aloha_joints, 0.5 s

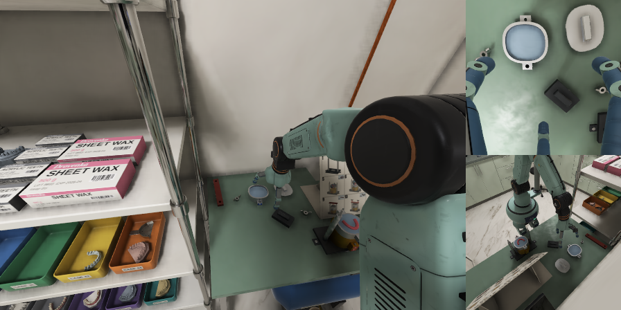R joints 4 18 105 0 35 123, 517 -41 126, 25 -3 -97, -58 -80 -12, 136, tips 0 -76 147, 66 38 147, -65 38 147. Torso joints 278. Base. Camera 58 196 663, 79 -13 -60, -16 -99 0
[0.072, 0.306, 1.838, -0.008, 0.611, 2.150, 0.96, 0.000, -0.076, 0.147, 0.066, 0.038, 0.147, -0.065, 0.038, 0.147, 0.278, 0.000, 0.000, 0.000]

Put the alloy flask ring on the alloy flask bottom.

[0.021, 0.672, 1.328, -0.001, 1.010, 2.196, 0.96, 0.000, -0.076, 0.147, 0.066, 0.038, 0.146, -0.065, 0.038, 0.147, 0.278, 0.000, 0.000, 0.000]
